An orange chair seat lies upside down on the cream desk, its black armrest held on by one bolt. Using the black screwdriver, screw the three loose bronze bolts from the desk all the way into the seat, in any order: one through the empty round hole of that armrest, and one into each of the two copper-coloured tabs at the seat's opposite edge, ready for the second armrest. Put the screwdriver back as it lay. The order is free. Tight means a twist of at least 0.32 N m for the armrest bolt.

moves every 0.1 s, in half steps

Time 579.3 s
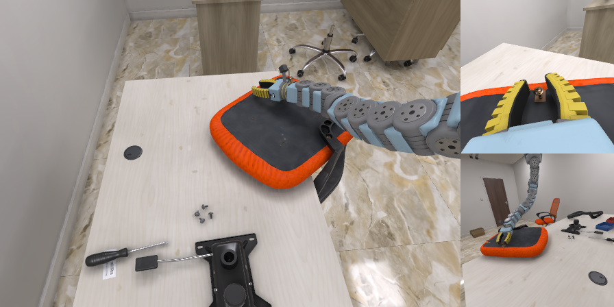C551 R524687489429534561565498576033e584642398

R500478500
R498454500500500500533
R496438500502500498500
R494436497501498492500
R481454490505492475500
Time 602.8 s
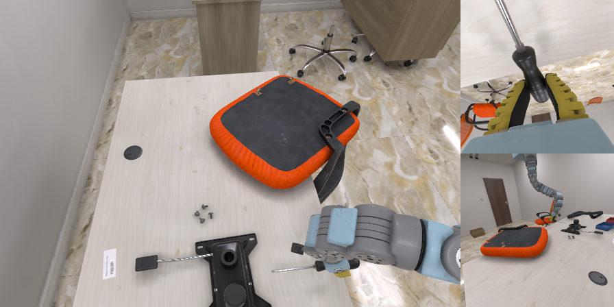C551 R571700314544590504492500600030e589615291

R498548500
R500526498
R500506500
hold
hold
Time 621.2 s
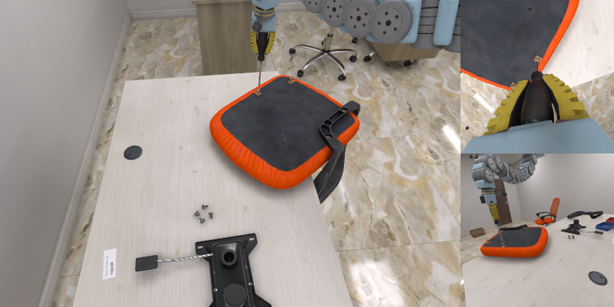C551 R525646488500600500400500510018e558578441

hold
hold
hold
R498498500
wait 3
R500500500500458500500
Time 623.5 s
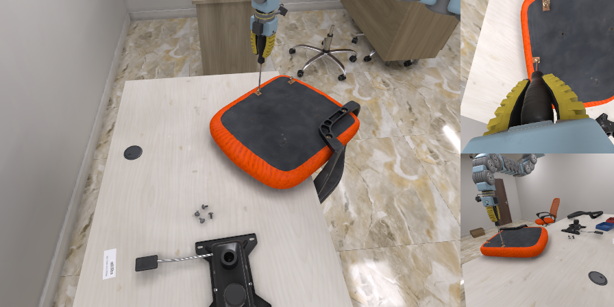C551 R525648487500600500579500439018e561562448

R500498502
hold
hold
R500502500
R500504500
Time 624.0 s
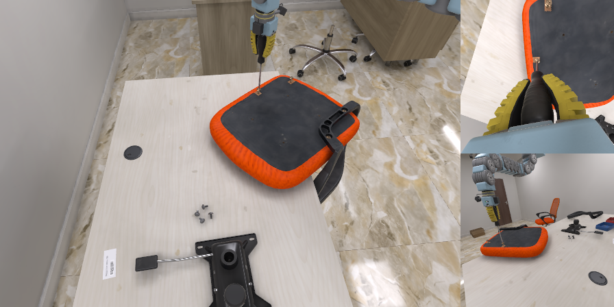C551 R525648488500600500580500440018e561562448

R498504498
R500504500
R500504500
R500504500
R500504500
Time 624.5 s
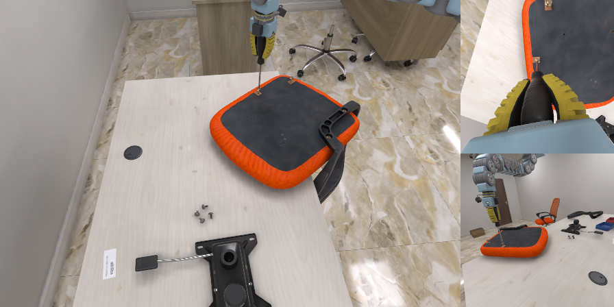C551 R525649487500600500580499440018e560563448

R502506500
R500500500
hold
R500500500
hold
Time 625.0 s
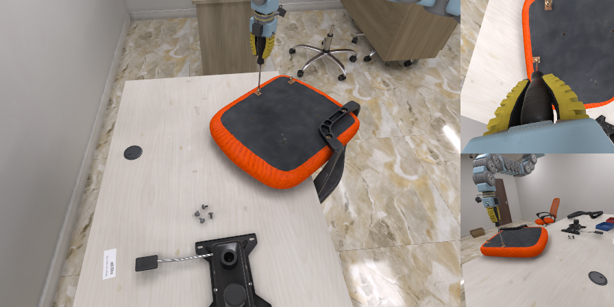C551 R525649487500600500580500440018e560563448

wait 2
R502502500
hold
R502502502
hold
R500502500502500500500
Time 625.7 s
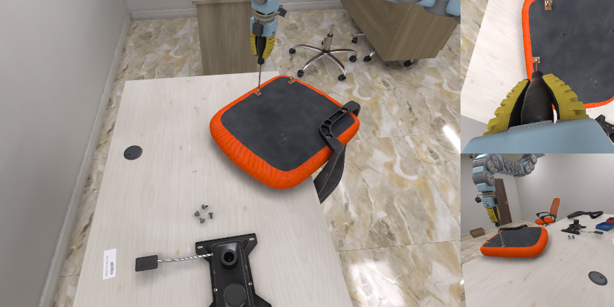C551 R525649488500600499580500440018e561564448

hold
R500502498
R500502498
R502502498
R502502500
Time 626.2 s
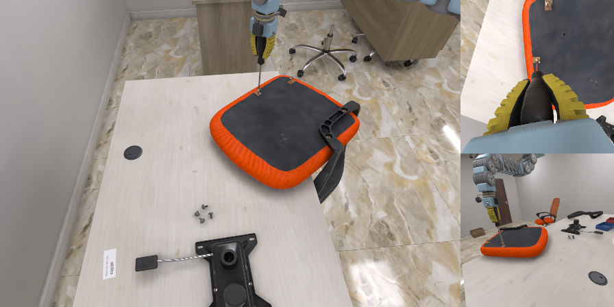C551 R525649487500600500580500440018e561563448

R502502502
R500502502
R498502500
hold
R498502498
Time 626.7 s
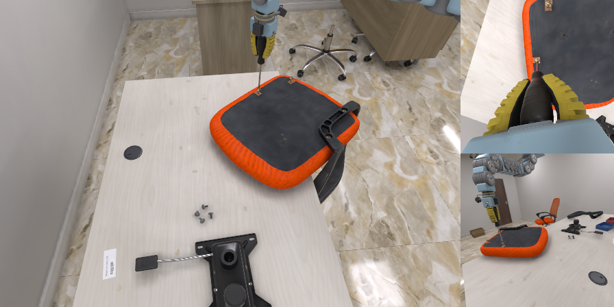C551 R525649488500600500580500440018e561563448

R498502496
hold
hold
hold
R500502496
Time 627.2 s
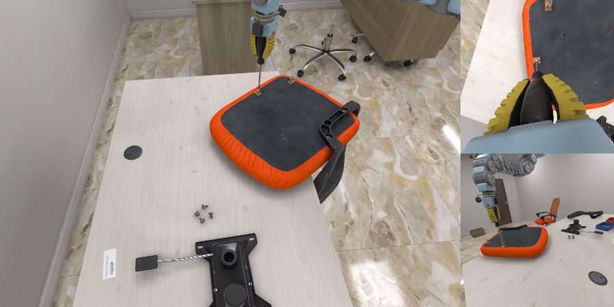C551 R525649488500600500580500440018e561563448

R502502496
hold
R502502498
R502502500
R502502502
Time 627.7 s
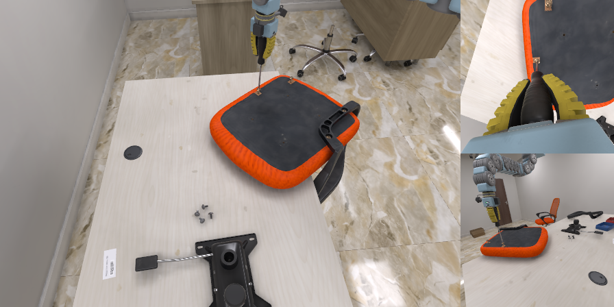C551 R526649487500600500580500440018e561562448

R500502502
R496502500
hold
R496502498
R498502496
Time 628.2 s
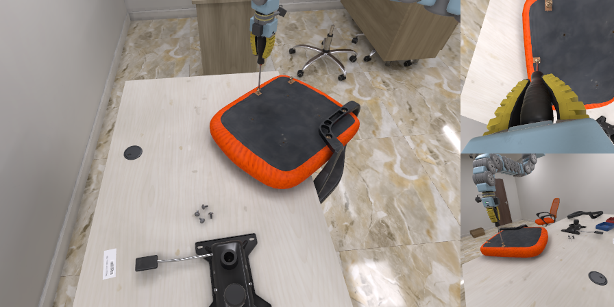C551 R525649488500600500580500440018e561563448

hold
R502502496
R502502496
R502502496
R504502498
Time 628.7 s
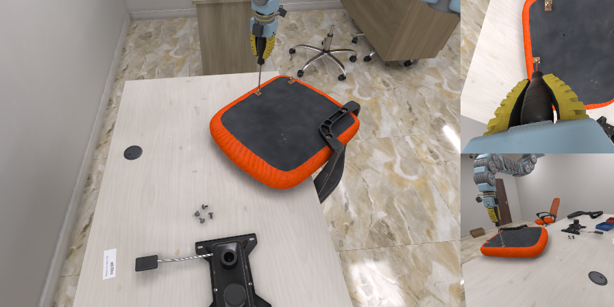C551 R525649487500600501580500440018e561562448

R504502502
R502502504
hold
hold
hold
R500498500
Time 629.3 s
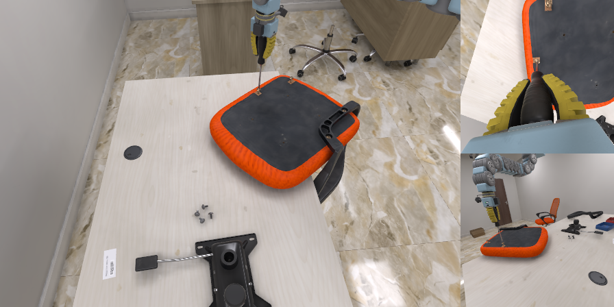C551 R526649488500600500580500440018e562563448

R500496500
R498496498
R496498498
hold
R498500500
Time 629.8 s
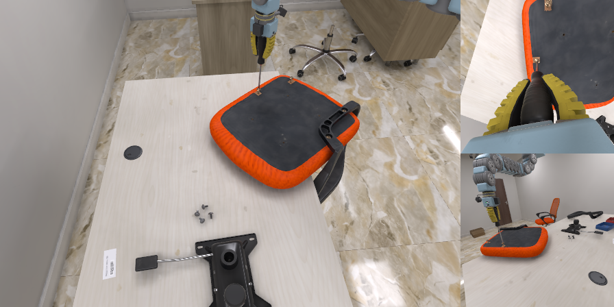C551 R525649487500600500580500440018e561563448

hold
hold
hold
R502500502
hold
hold
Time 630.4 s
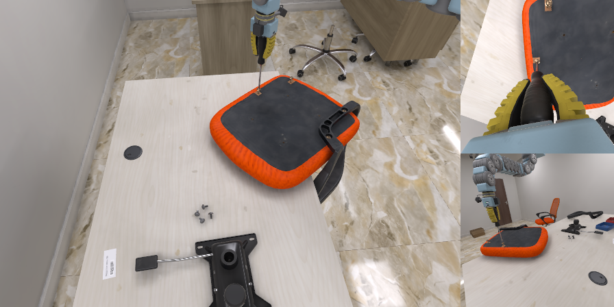C551 R526649488500600500580500440018e561563448

R500498500
hold
hold
R502500502
hold
R500500502
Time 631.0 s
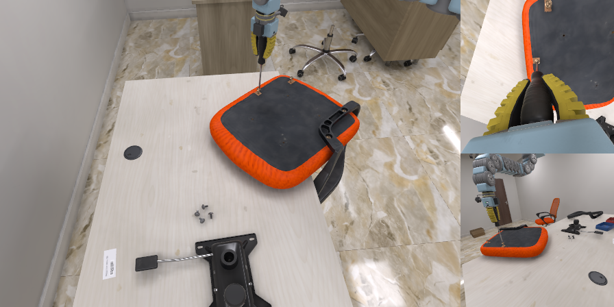C551 R526649488500600500580500440018e561563448

R498500500
R498500498
hold
hold
R502500500
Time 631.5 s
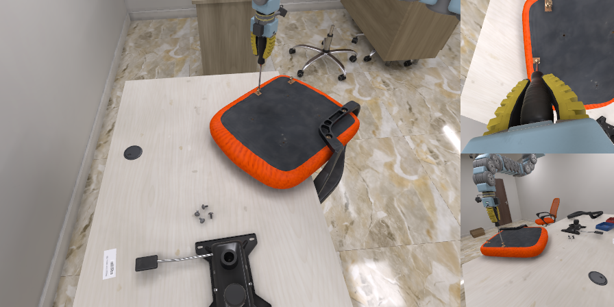C551 R526649488500600500580500440018e561563448

hold
R502500502
R500500502
R498502500
hold
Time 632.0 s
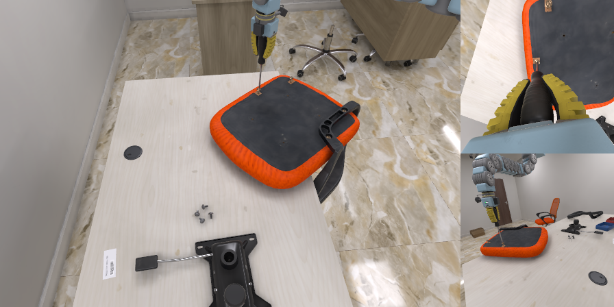C551 R526649488500600500580500440018e561563448

hold
R500502498
hold
hold
R500502500498506500500
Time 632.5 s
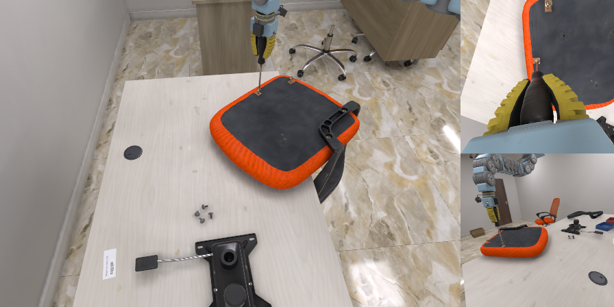C551 R526649488500600500580500440018e561563448

R498500500498514500500
R498500498
hold
R502500502
hold
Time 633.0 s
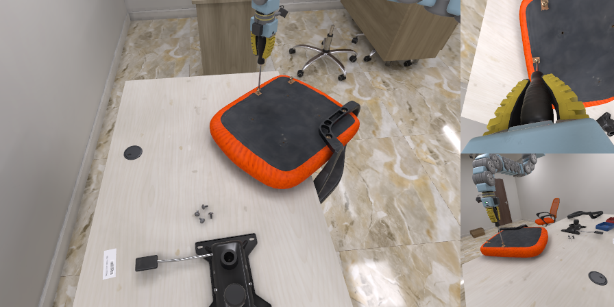C551 R526649488500600499576500435018e561564448

hold
hold
R498502500
hold
R500502498
R502502498
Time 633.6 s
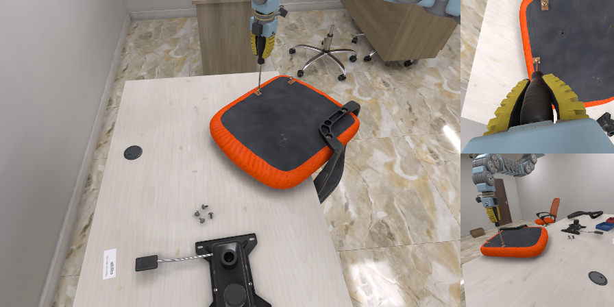C551 R525649488500600500576499435018e561564448

R504502500
R502502502
R500502502
R498502502502500500500
R498502500
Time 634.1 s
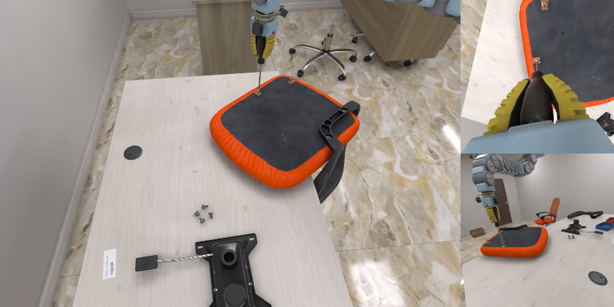C551 R526649488500600499576500435018e561564448

R498502498
hold
hold
hold
R500498498
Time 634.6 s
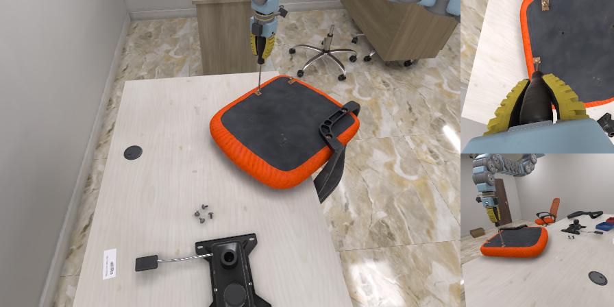C551 R525649488500600500576500435018e561564448

R500496498
R502496500
R502498502
R502500502
R500500500
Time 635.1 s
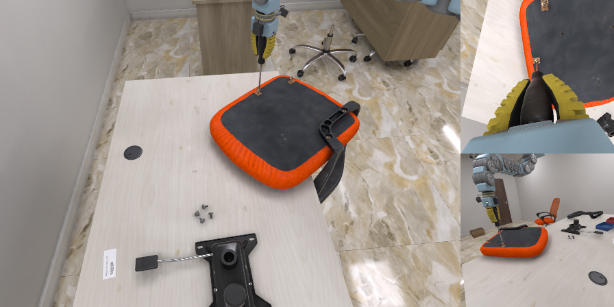C551 R526649488500600500576500435018e561563448

hold
hold
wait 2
R498500502
hold
hold
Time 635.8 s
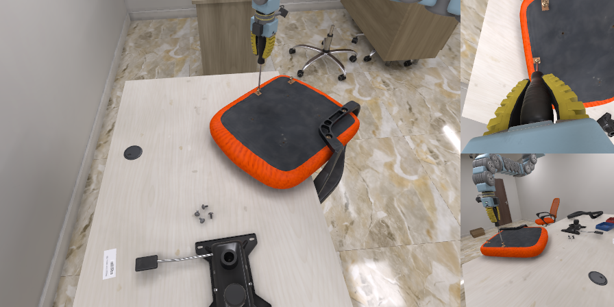C551 R526649488500600500576500435018e561563448

hold
hold
R500500500
R500502500
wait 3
R500504500
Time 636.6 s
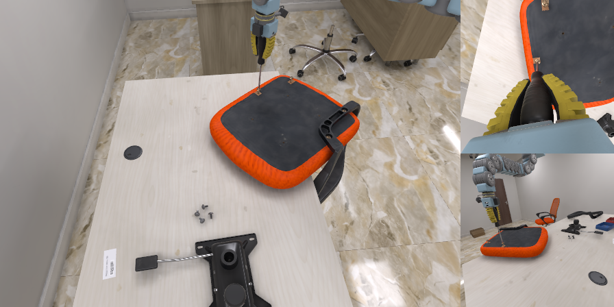C551 R526650488500600500576500435018e561564448

R500506500500508500500
R500504500500546500500
R502504498500586500500e504518496
R500504498500602500500
R500504498500606500500
